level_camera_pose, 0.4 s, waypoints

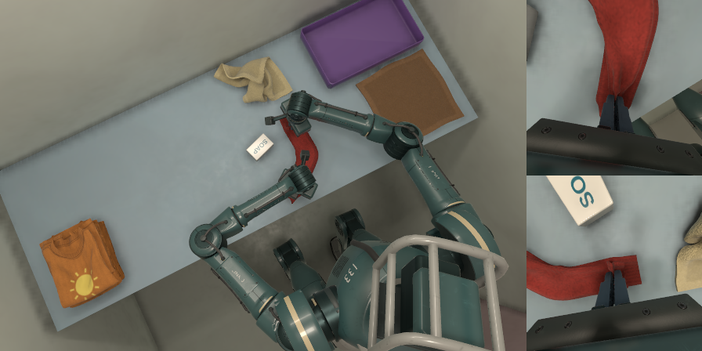R 105 1240 334, -1 100 0, -48 0 88, 4. L 108 1239 127, -1 100 -1, 90 0 -45, 4. Base. Camera 2061, 0 99 13, 100 0 0
R526810334499600500452500588004 L527810282499600499590500455004 B500500500

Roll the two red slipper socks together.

R526809335499600500452500588048 L527808282499600499590500456042
